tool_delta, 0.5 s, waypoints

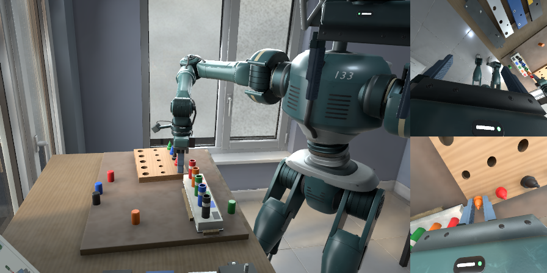R -63 458 964, -1 100 0, -8 0 100, 20. L 206 86 417, 0 100 0, -71 0 70, 110. Base. Camera 509, 1 34 94, 100 -4 0

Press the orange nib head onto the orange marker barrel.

R498492457500500500493
